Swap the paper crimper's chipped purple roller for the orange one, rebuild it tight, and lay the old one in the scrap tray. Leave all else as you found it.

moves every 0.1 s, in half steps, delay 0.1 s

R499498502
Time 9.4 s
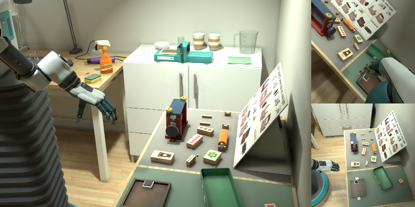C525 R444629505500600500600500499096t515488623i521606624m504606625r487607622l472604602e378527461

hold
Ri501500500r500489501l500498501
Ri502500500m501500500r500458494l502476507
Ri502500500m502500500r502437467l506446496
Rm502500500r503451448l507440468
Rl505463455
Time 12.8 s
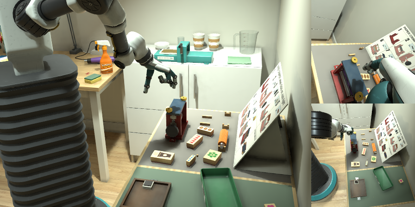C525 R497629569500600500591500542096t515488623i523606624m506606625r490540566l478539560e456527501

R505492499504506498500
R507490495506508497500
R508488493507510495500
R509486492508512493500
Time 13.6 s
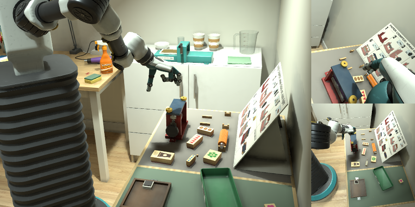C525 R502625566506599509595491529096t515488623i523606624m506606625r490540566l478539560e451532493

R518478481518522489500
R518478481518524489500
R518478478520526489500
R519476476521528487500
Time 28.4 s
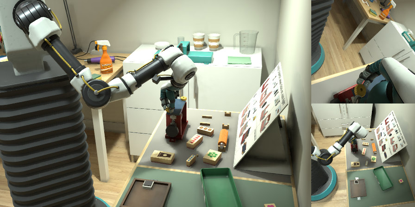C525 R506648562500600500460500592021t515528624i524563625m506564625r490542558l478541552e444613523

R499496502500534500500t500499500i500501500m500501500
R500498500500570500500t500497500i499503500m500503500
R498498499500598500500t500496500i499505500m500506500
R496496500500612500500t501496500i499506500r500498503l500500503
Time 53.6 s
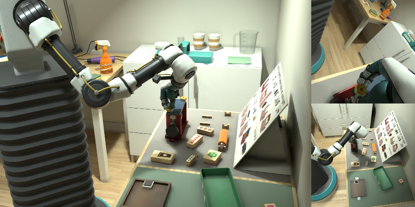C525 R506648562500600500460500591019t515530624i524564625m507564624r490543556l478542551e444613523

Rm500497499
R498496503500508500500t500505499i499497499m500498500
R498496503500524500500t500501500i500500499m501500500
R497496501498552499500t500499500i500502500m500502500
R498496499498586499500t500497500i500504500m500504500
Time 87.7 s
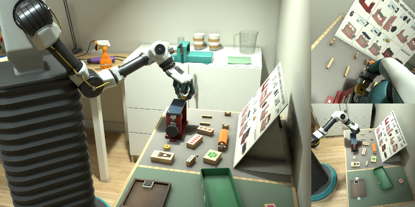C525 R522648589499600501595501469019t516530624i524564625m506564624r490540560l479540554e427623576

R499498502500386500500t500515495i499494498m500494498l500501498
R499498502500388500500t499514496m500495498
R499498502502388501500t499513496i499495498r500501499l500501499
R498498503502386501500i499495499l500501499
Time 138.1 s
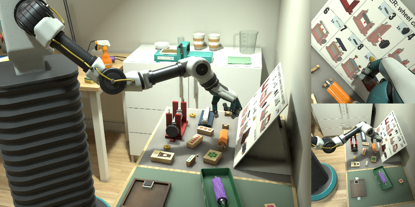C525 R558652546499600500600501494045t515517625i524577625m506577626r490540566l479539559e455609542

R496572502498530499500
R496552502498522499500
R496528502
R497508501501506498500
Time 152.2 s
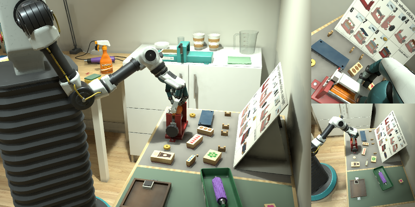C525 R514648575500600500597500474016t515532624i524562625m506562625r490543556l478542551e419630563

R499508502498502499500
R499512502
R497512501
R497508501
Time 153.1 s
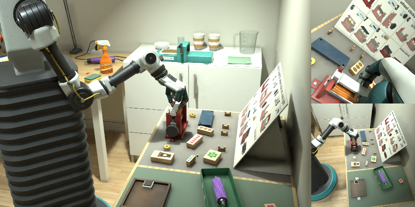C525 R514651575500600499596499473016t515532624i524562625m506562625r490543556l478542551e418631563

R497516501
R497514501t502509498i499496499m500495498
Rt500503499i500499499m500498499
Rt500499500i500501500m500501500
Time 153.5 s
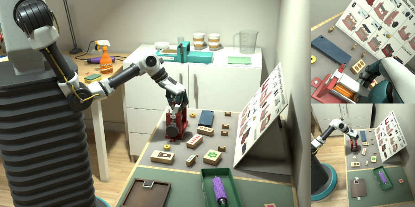C525 R514654575500600499596500473016t515532624i524562625m507562625r490543556l478542551e417631562

Rt500497500i500503500m500503500
R499498502t500495500i500505500m500505500
Rt500494500i500507500m500507500r500498504l501498502
Rt500496500i500505500m500505500l500499503
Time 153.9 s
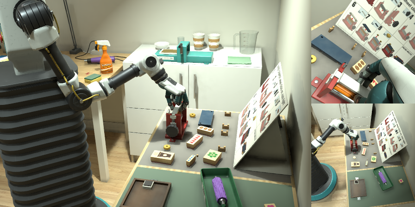C525 R514654575500600499596500473022t515528624i524565625m507565625r490543556l478542551e417631562

Ri500502500r500498507l501498506
R497488501r500500504
R497474501r500500504l500500502
R499458502l500500502
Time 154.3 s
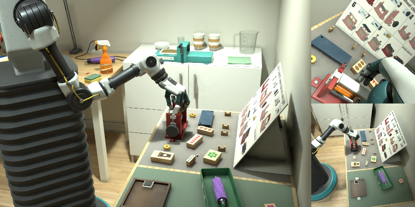C525 R514654575500600499596499473031t515524624i524570625m507570625r490541562l479539557e417631562

R499446502r500500502
R513444510502500501500t500487500i500513500m500512500
R540444526t500482500i500518500m500518500r500499501l500500501
R570458543t500484500r500499501
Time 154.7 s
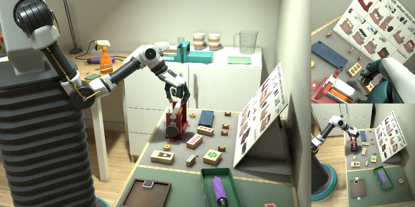C525 R515645576500600500596500473037t515521624i524573625m507573625r490541565l479539558e421629564

R587478553500498500500
R596496558
R596508558
R587530553
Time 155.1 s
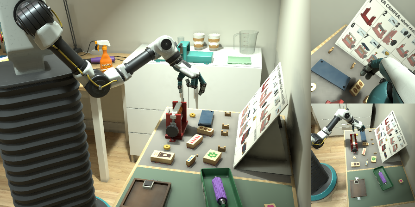C525 R532640585499600500597501474067t515506624i524587625m507588625r490540566l478539559e437620572

R567562544
R541588529
R519602516
R504596505
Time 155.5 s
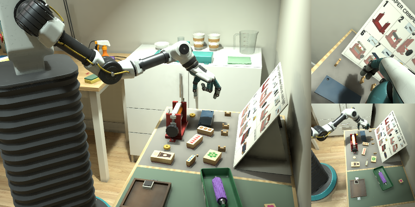C525 R547651594499600500597501474068t515505624i524588625m507588625r490540566l478539559e447610577

R497576501
R496546500
R496518500
hold
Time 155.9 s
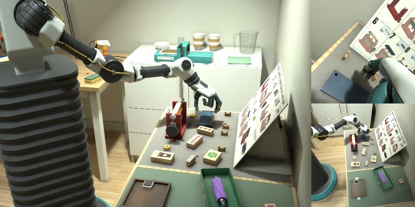C525 R548667594500600500597500474068t515505624i524588625m507588625r490540566l478539559e448609577

hold
R497496501500498500500
hold
hold
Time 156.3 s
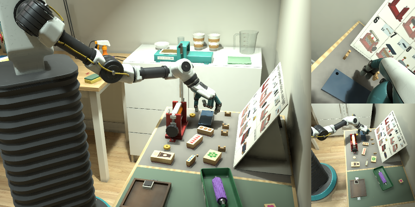C525 R548668594500600500597500475068t515505624i524588625m507588625r490540566l478539559e448609577

R497514501
R497530501
R498540499
R500532500
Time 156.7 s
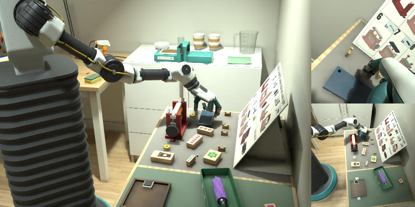C525 R548672594500600500597500475068t515505624i524588625m507588625r490540566l478539559e448609577

R497520501
hold
hold
Rt500508500i500494500m500494500
Rt500504500i500499500m500499500
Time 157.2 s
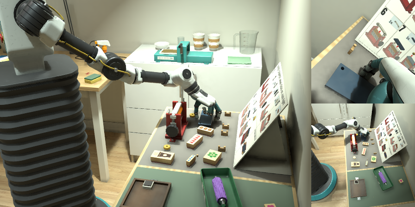C525 R548676594500600500597500475068t515505624i524588625m507588625r490540566l478539559e450607577

Rt500510500i499496500m499496500r500500499l501500499
Rt500505500i500495500m500495500r500500501l501500500
Rt500505500m500495500
Rt500498500i500495500m500495500r500500501l500500501
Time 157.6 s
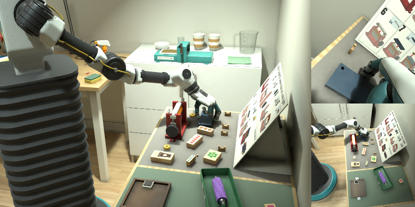C525 R548677594500600500597500475054t515514624i524582625m506583625r490540566l479539559e450607577

Rt500503500i500498500m500499500
Rt501512499i499496500m500496499r500500497l500500498
Rt501521497i499493499m500493498
Rt501521497i499491499m500492498r500500497l501500497
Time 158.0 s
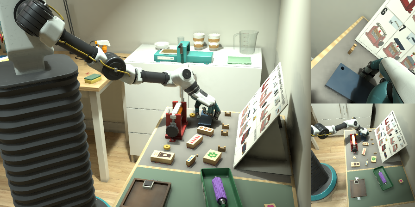C525 R548677594500600500597500475051t515514624i524580625m506580625r490540566l479539559e450607577

Rt501521496i499489498m499490498r500500497l501500498
Rm499489498r500500497l501500498
Rr500500497l500500498
Rr500500497l500500498
hold
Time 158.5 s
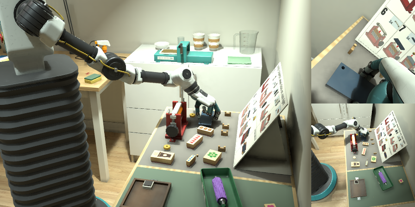C525 R548677594500600500597500475049t515516624i523580625m506580625r490540561l479539555e450607577

Rm500490498r500501497l500501498
R497488501
R497474501
R497454501i500489499r499501499l500501499
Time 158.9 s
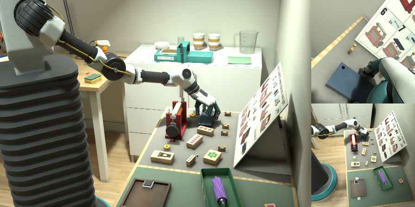C525 R548676594500600500597500475049t515516624i523580625m506580625r491541558l479540552e450607577

R497436501
R497416501
R497396501r500501499l500501499
R489388496
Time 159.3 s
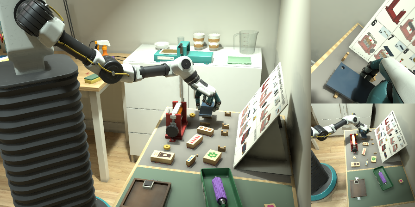C525 R548662594500600500597500475049t515516624i524580625m506580625r490541557l478541552e447610577

R475388488
R452408475
R427434462
R408462451499502502500
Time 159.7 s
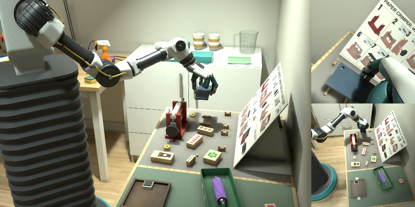C525 R542642591500600500597500475049t515516624i524580625m506580625r490542556l478542551e444613575

R402482445
R402496445
R404508446
R423520457
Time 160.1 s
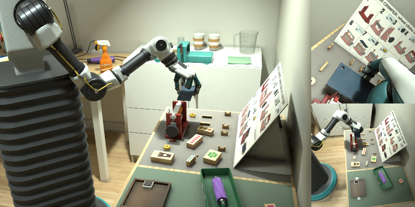C525 R523640580500600500597500474049t515516624i524580625m506580625r490542556l478542551e431624569

R454534476
R480534491
R494518499
hold
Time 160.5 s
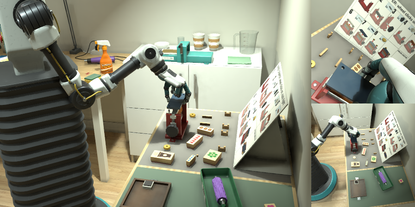C525 R514646575500600500597500474049t515516624i524580625m506580625r490542556l478542551e420630563

hold
R497496501
hold
R497502501
R497506501498502499500
R496510502
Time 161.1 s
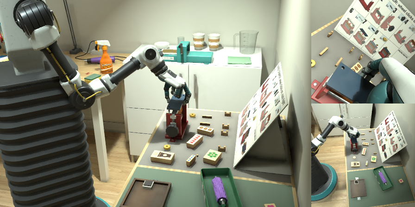C525 R514647575500600500597500474049t515516624i524580625m506580625r490542556l478542551e420630563

R496510502
R497506501
hold
hold
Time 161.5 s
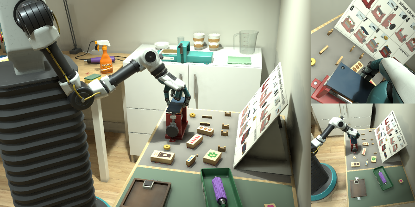C525 R514649575500600499596500473049t515516624i524580625m506580625r490542556l478542551e419631563

Rt503520496i498489499r500501500
hold
R499498502
R499504502
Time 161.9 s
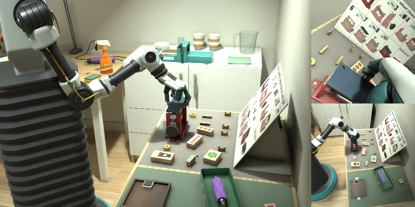C525 R514649575500600499596500473049t516516624i523580625m506580625r490543556l478542551e419631563

R497510501
R497512501
R497508501t501511499i500495500m500495499
Rt500501500i500501500m500501500
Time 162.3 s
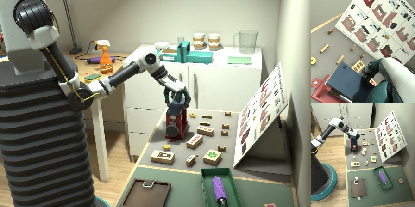C525 R514651575500600499596500473049t516516624i523579625m506579625r490543556l478542551e418631563

Rt500498500i500502500m500502500
Rt500496500i500504500m500504500
Rt500492500i500507500m500507500r500499502l500499501
Ri500505500m500505500r500498504l501498505
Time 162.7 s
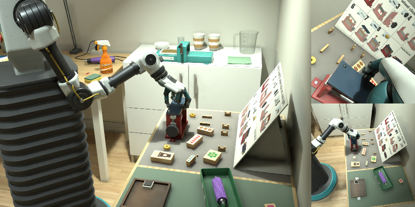C525 R514652575500600499596500473054t515513624i523582626m506582625r490543556l478542551e418631563

Rt500496500i500502500m500502500r500499503l500499503
Rr500499506l501498505
R499490502r500499505l500499504
R499486502500498500500t500506500i500495500m500494500r500499505l501499505
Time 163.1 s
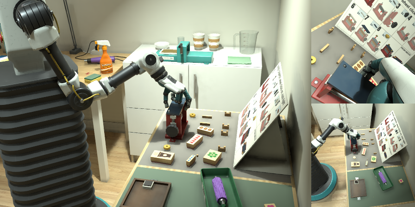C525 R514652575500600499596500473065t515507624i523587626m506587625r490541561l478540555e418631563

Ri500489500m500490500
Rm500495500
Rt500504500i500495500m500495500
Rt500504500i500502500m500501500
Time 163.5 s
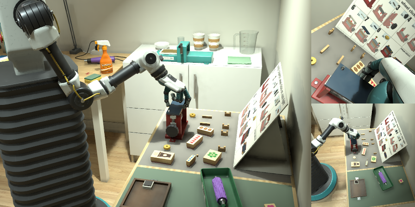C525 R514651575500600499597500474053t515512624i523579626m506580625r490540566l479539560e418631563

Ri500497500m500498500l500500499
Rt500511499i500493499m500494499r500501498l500500498
Rt501518497i499488498m500490497r500500497l500500497
Rt501519497i499488498m500490497r500500497
Rt501520497i499487498m499488498r500500497l501501497
Rm499489498r500500497
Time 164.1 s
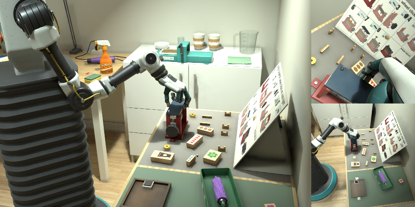C525 R514651575500600499597500474049t515514624i523578625m507578625r490540563l479539557e418631563

Rr500500497l501501498
Rr500500497l500500498
hold
Rt501510499i500494499m500495499r500500499
Rt499500500i500499500m500499500r500500501l500500501
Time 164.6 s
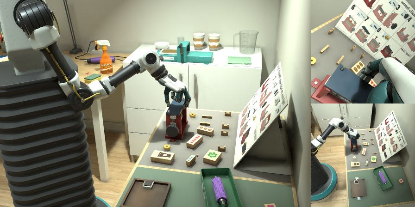C525 R514651575500600499597500474050t515513624i524579625m506579626r491540559l479540554e418631563

Rt500498500i500502500m500502500
Rt500496500i500504500m500504500r500500501
Rt500493500i500508500m500508500r500500502l501500502
Rt500495500r500501503l500500502
Ri500504500m500504500r500501503l500500503
Rr499500503
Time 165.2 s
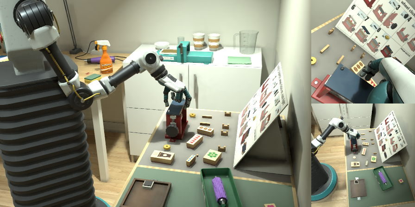C525 R514651575500600499597500474064t515507624i524586626m506586626r491540562l479540556e418631563

R497490501l500500502
R497476501r500500502
R498460503i500499500r500500502
R500448504l500499501
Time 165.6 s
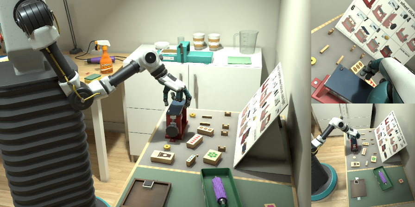C525 R514649575500600499597500474066t515507624i524587626m506587626r490540565l478540558e419631563

R510448522t500512500i500489500m500488500
R530464552i500489500
R548480581t500511500i500490500m500493500l501500500
R555490592t500504499i500498499m500498499
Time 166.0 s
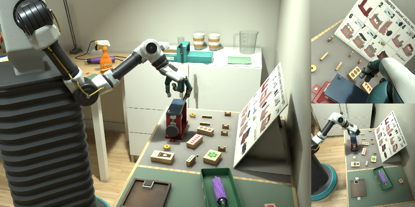C525 R517641580500600500597500474048t515515625i524578626m506578626r490540566l478539559e424627569

R556502595501500498500t500502500i500498500m500497500
R553520591t500503499i500496499m500496499
R543546574t501510498i499492499m500493498r500500497l500500498
R531572555t500503500i500498500m500498500r500500499l500499500
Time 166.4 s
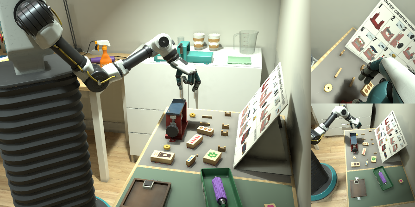C525 R529642598500600499597500474039t515520624i524573625m506574625r490540566l479539559e433618582

R516594532t500497501i500503501m500502501r500500501l500500501
R505600515
R499590502r500500501
R497568498
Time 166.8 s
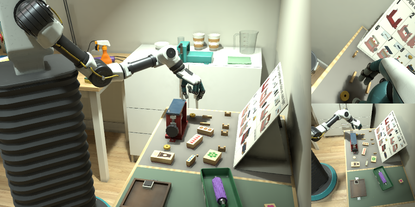C525 R534659607500600499597500474037t515521624i524573626m506573625r490540566l479539560e435616584

R497542498
hold
R497502501
hold
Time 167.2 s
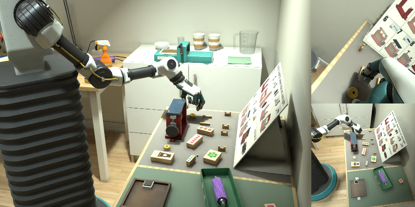C525 R534669606500600500597500474038t515520624i524573626m506574625r490540566l479539560e435616583

hold
R500514500
R501530498
R501538498
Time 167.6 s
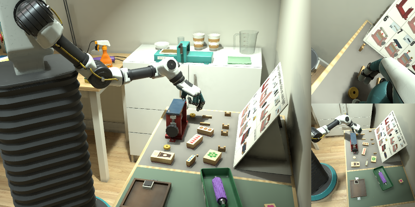C525 R534670606500600500597500474038t515520624i524573626m506574625r490540566l479539560e435616582

R500534500
R498520499
R497506501
hold
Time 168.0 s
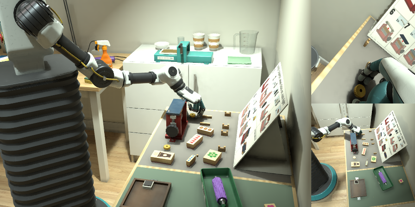C525 R534678606500600500597500474038t515520624i524573626m506574625r490540566l479539560e437616582

Rt500506500i500493500m500494500
Rt500502500i500498500m500499500
Rt500509499i500495499m500496499r500500498l500500499
Rt500504500i500494500m500495500r500500499l501500500
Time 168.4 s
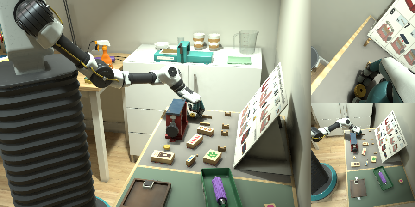C525 R534678606500600500597500474031t515524624i524569626m506570625r490540566l479539560e437616582

Ri500495500m500495500r500500501
Rt500502500i500496500m500496500r500500501
Rt500504500i500497500m500496500
Rt500501500i500499500m500499500
